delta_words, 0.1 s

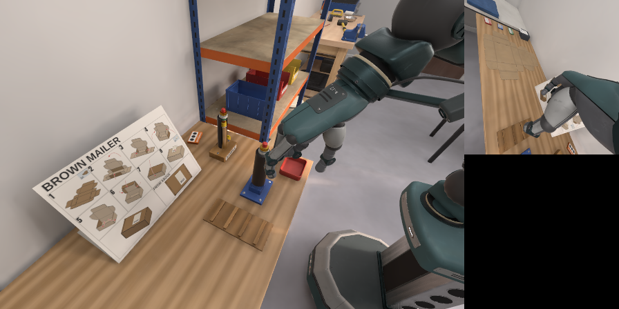R 109 246 223, 0 100 -1, -98 0 -20, 47, tips 15 3 123, 16 87 122, 6 44 74. Base. Camera 1440, 2 70 72, 100 -3 0

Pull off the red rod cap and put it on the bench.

R right 1 down 14 away 33 cw 3 close 16t501512485i500489486m500500501 B500500500
